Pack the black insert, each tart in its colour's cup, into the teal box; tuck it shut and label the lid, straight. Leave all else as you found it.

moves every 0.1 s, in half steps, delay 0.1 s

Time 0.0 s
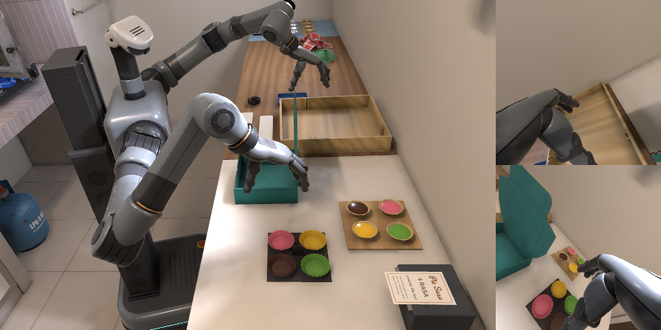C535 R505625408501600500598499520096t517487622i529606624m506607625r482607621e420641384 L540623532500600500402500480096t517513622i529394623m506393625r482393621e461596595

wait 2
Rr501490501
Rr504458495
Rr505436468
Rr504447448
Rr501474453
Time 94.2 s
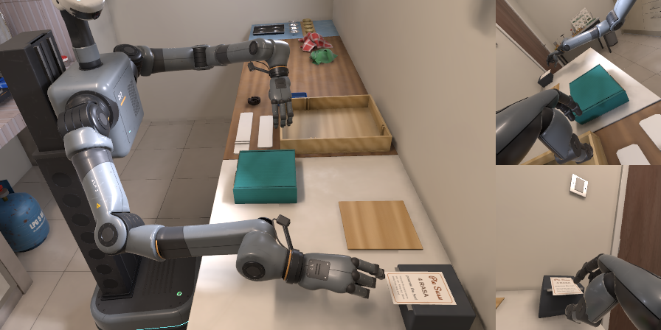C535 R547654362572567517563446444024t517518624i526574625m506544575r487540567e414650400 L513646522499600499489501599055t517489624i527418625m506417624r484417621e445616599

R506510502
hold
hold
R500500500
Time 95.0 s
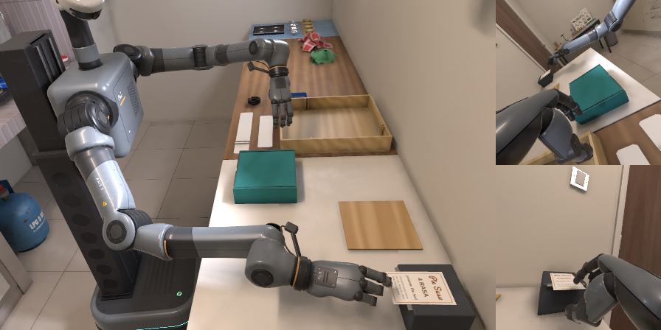C535 R551658362573567516563446444024t517518624i526574625m506544575r487540567e418650401 L513646522499600499489501599055t517489624i527418625m506417624r484417621e445616599

R534504499
R533500498
R530498499
R518498498
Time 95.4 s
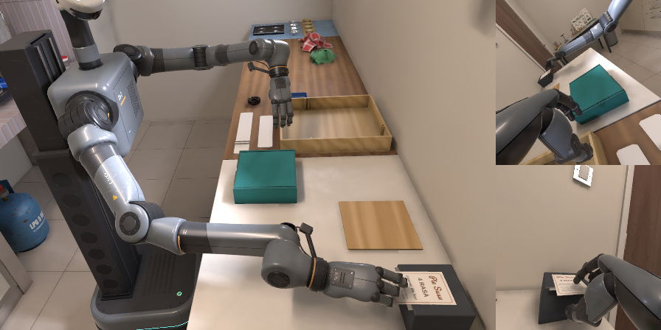C535 R559659362573567517563446444024t517518624i526574625m506544575r487540567e426646403 L513646522499600499489501599055t517489624i527418625m506417624r484417621e445616599

hold
hold
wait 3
Rt500506500i500494500
hold
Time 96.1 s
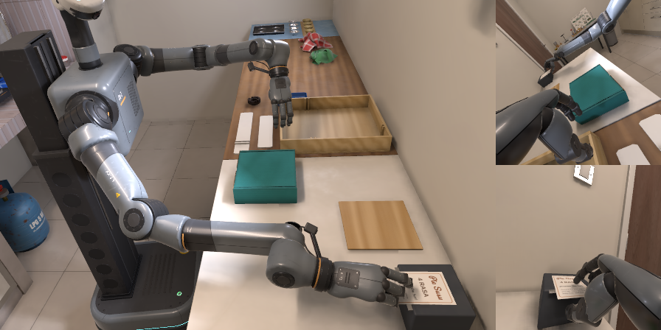C535 R560659362572567516563446444024t517518624i526574625m506544575r487540567e429644404 L513646522498600499489501599055t517489624i527418625m506417624r484417621e445616599

Ri500494500
Rt500504500i500494500
Rt500504500i500494500
Rt500504500i500494500
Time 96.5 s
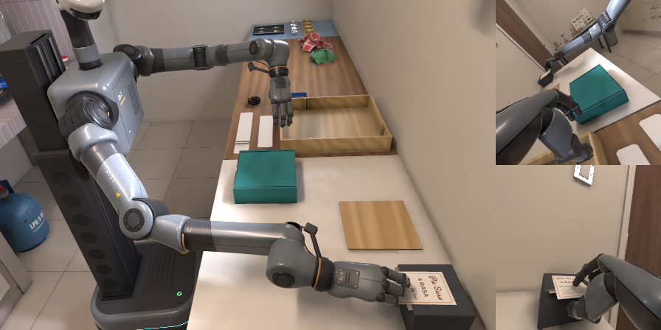C535 R560659362572567516563446444015t517524624i525567625m506544575r487540567e429644404 L513646522498600499489501599055t517489624i527418625m506417624r484417621e445616599

Rt500504500i500494500
Rt500504500i500494500
Rt500505500i500494500
Rt500505500i500493500
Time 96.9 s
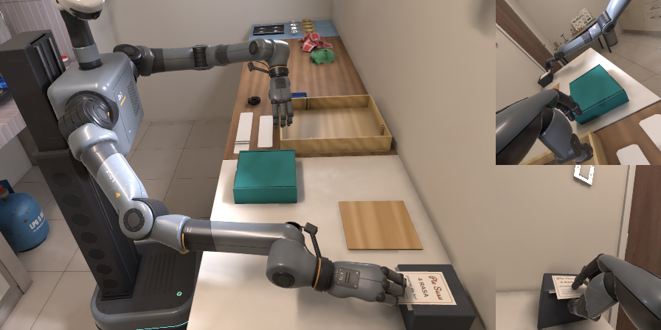C535 R560659362572567516563446444006t517529624i525560625m506544575r487540567e429644404 L513646522498600499489501599055t517489624i527418625m506417624r484417621e445616599

Rt500505500i500493500
Rt500506500i500499499
Rt500504499i500494498
Rt500509497i499490496m500500498r500500498
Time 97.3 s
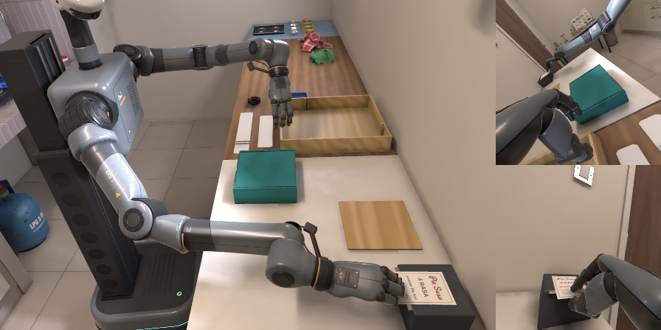C535 R560659362573567516563445444002t517531624i524556626m506544575r487540567e428644404 L513646522499600499489501599055t517489624i527418625m506417624r484417621e445616599

R503496499t501508497m500500497r500500497
R503486499
R504476498m500500497r500500497
R504468498t500506498m500500497
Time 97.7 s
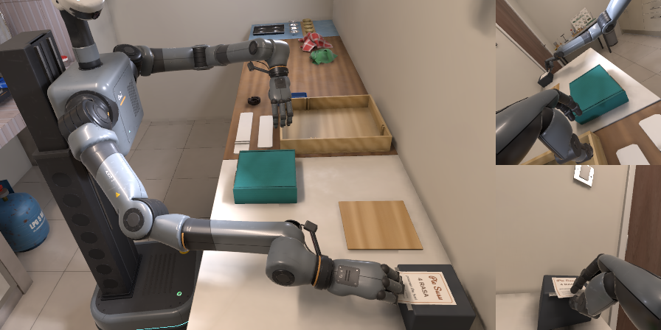C535 R561657362573567516563445444000t517535623i524552625m506544573r487540564e429644403 L513646522499600499489501599055t517489624i527418625m506417624r484417621e445616599

R499454497t500507498i500495498m500500497r500500497
R497438498t500505499i500496499m500500497r500500497 L498500499
R489434509t500503499i500498499m500500497
R481442528t500501500m500500497r500501498
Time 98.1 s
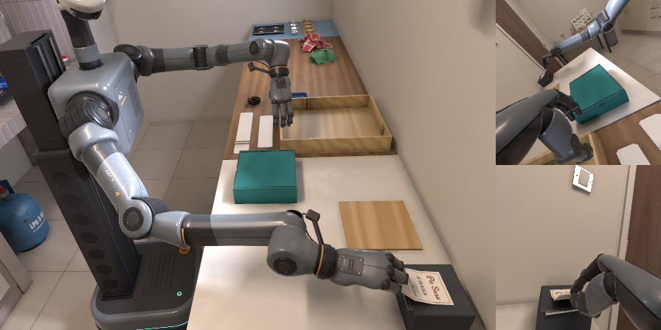C535 R561648362573567516563446444000t517538622i524549624m506544569r487540561e429642402 L513646522498600499489501599055t517489624i527418625m506417624r484417621e445616599

R473462551t500502500
R464482575r500501499 L501500503
R455496588501500503500t501504499i500497499m500501498r500501499
R452498593t501505498i500495498r500501498
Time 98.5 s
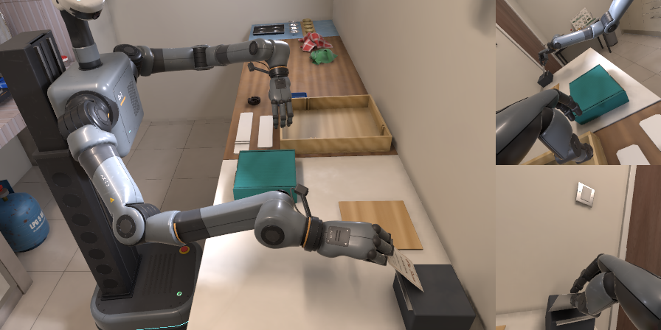C535 R555639372572567516563446444000t516537623i524549624m506544566r487541559e423649404 L513646522498600499489501599055t517489624i527418625m506417624r484417621e445616599

R451500595t501506498i499494498m500501498
R451500595t501507498i499492497r500501498
R451500595t501508497i499492496e460540531
R451502595501498503500
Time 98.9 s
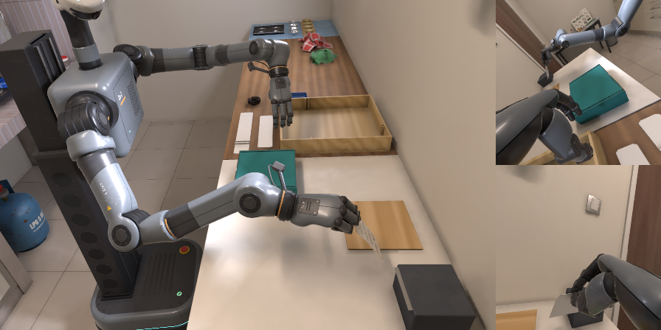C535 R544639392572568515563446444000t516538622i524549624m506545564r487542557e414660411 L513646522498600499489501599055t517489624i527418625m506417624r484417621e445616599

R451502595t502510497i499491497
R451500595
R451500595
R451502595501498503500t503511497i499490496
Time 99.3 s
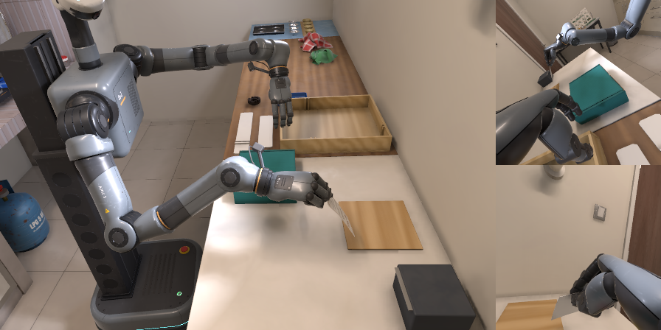C535 R533639411571568516563447444000t516539622i524548624m506545564r486543556e407668419 L513646522498600499489501599055t517489624i527418625m506417624r484417621e445616599

R452502593502500501500t503513496i499489495m500500499e470522540
R452502593501500498500
R452502593499498494500
R452502593500498490500
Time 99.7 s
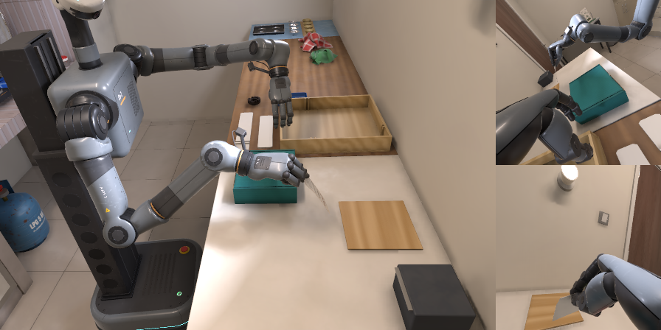C535 R522639431572568515563447443000t515539623i524548624m506545563r486543556e400673428 L513646522498600499489501599055t517489624i527418625m506417624r484417621e445616599

R452502593501498488500e453514534
R453502591499498487500e457506507
R453504591499498487500e461502498
R453504591501498488500e463500504
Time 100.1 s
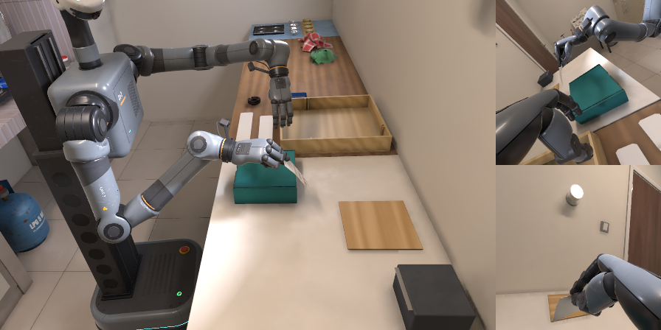C535 R512639450577562515558441444000t515539622i524548624m506545563r486543556e390676436 L513646522498600499489501599055t517489624i527418625m506417624r484417621e445616599

R453504591501498488500e467500514
R453504591499498487500e479500498
R459504579500498490500e490500493
R474504553499498494500
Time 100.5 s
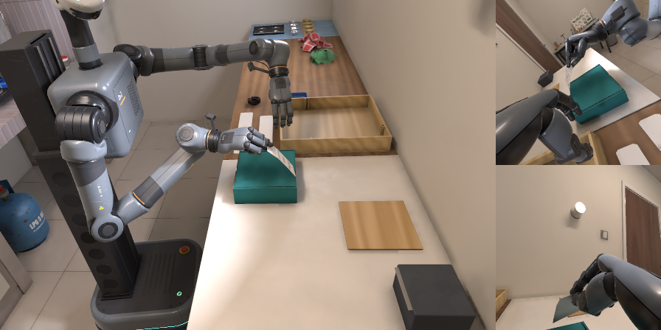C535 R502639469583554514552436444000t515539622i524548624m506545563r486543556e384676437 L513646522498600499489501599055t517489624i527418625m506417624r484417621e445616599

R488504528
R495502514t504510497i499490496
Rt504506499i500494498
R499502502500498500500t504505499i500495498m500500501r500500501
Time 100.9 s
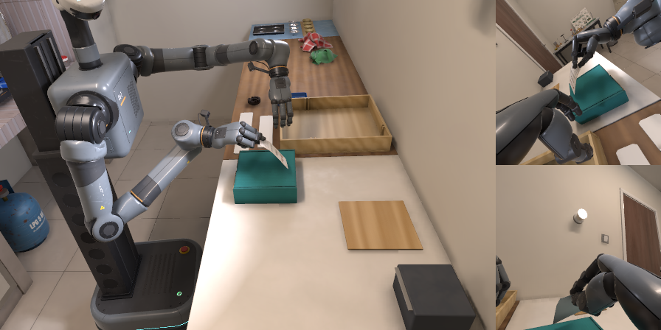C535 R498639476584552514550434444000t515539622i524548624m506545563r486543556e383676437 L513646522498600499489501599055t517489624i527418625m506417624r484417621e445616599

Rm500500502
R500500500i500496498r500499502
R499506502507502500500 L498504482t500495500i499506500m500505500r501506500
R494518506520508499500e489500512 L494512448t500490500i499511500m500511500r501510500
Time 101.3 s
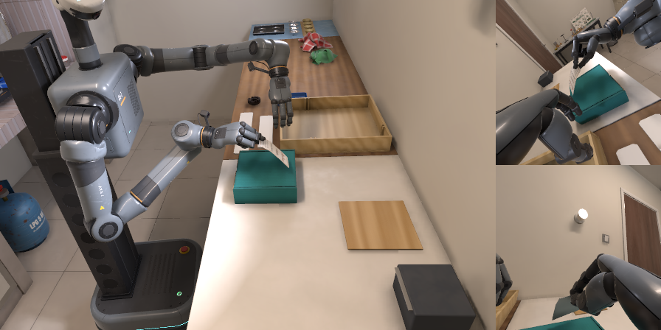C535 R498639476584552515551434445000t516538623i524547624m506545565r486543557e383676437 L513646522499600499489501599055t517489624i527418625m506417624r484417621e445616599

R487528505524510500500e484500509 L493518425t501491499i500505500m500502500r500505500
R483532503522508500500e476498503 L493520418t500499500m500501500
R479536503512506501500e471496497 L494516431t500498500i500502500m500503500r500503500
R476538503504502501500 L495508453t500491499i499507499m500505499
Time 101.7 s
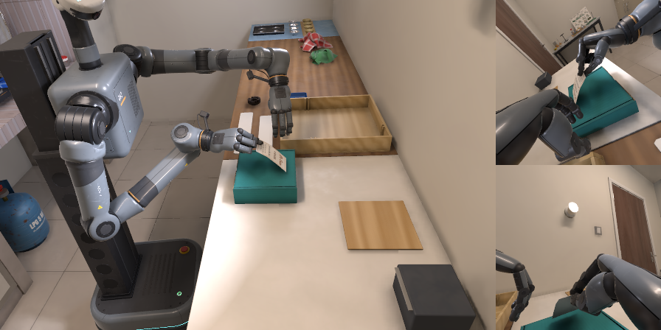C535 R496644477585549518547443432000t516538623i523547624m506545565r487542558e379676439 L512650508498600499490501599041t517480623i526425625m506422624r485424621e449617592

R476540503 L497504476t502475494i499515497m500508498
R476542503 Lt500499500i500501500m500502500
R482536502
R490524500
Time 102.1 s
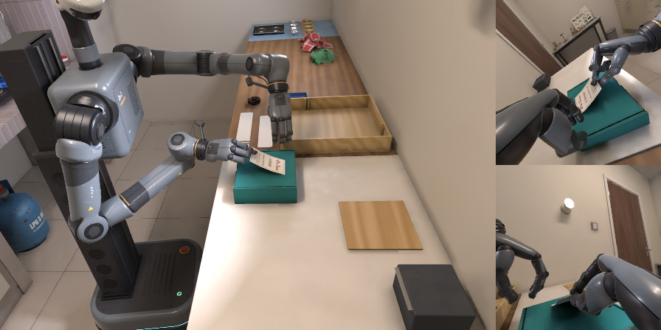C535 R491653478585549518546445431000t516538623i523547624m506545565r487542558e372675435 L511651501498600499489501599017t518466621i525435623m506429623r485428621e450618588

R497512501
hold
R500500500
hold
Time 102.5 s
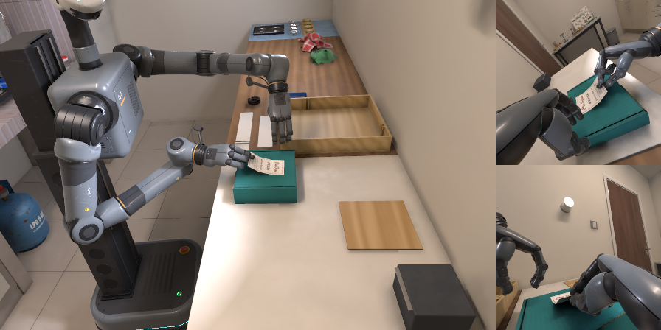C535 R489656478585549518547445431000t516538623i523547624m506545565r487542558e370674434 L511651501498600499489501599033t517478623i526428624m506428624r485428621e450618588

hold
hold
R504500498 L497506464
R508500496500498500500 L495510429
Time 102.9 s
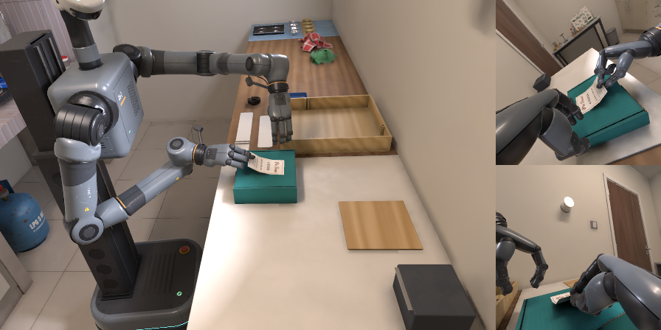C535 R489656478585549518547445431000t516538623i523547624m506545565r487542558e370674434 L511651501498600499489501599034t517478623i526428624m506428624r485428621e450618588

R507500493 L494512412
L494512416
L493512428
L495512446e510494461
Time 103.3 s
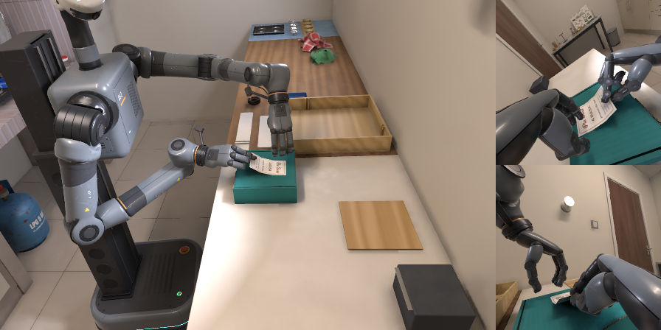C535 R491656477585549519547445431000t516538623i523547624m506545565r487542558e370674434 L510654485498600499490501599034t517478623i526428624m506428624r485428621e454618576

R501500503 L498520467
L498528484
L499532494
L500528500
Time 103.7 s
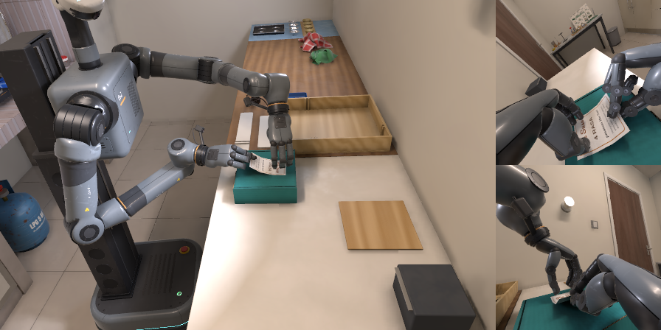C535 R491656477585549519547445431000t516538623i523547624m506545565r487542558e370674434 L509658476498600499489501599034t517478623i526428624m506428624r485428621e455619570

L499518502
Rt503508498m500499501
Rt503510497
Rt503511497i499494498m500500499r500501499 Lm500500501
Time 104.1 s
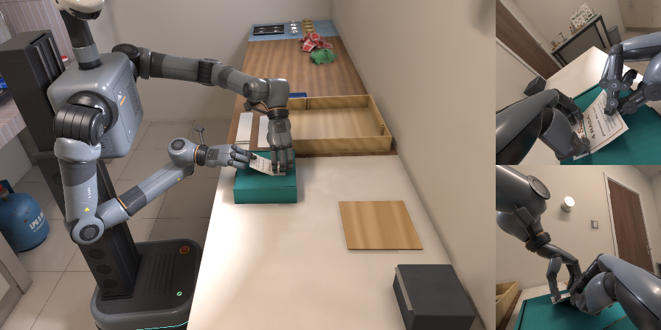C535 R491656477585549519547445431000t516538623i523547624m506545565r487542558e371674434 L509661476499600498489501599034t517478623i526428624m506428624r485428621e455620570

Rt503507498i500497499
R501500498501500506500t501502500i500499500m500500499r500500499
R502502497502500508500t500498500i500499500m500500501r500499501
R503504495500500510500t500497500i500501500 L500510500m500499501
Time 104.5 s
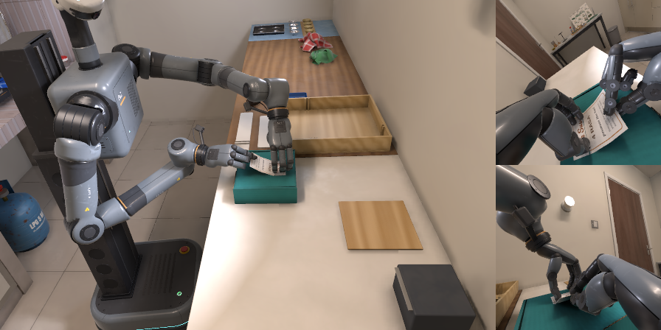C535 R491656478584550519548446431000t516538623i524549624m506545564r486543557e371674434 L509661476499600498489501599034t517478623i526428624m506428624r485428621e455620570

R504504493501500513500t500497500
R506504494500500514500t500498500i500503501
R506504494500500514500t500495500i501507502m500499502r500500501 L500508500
R505504496500500514500t500491500i501512501m500499505r500499504e515504506 L500496500
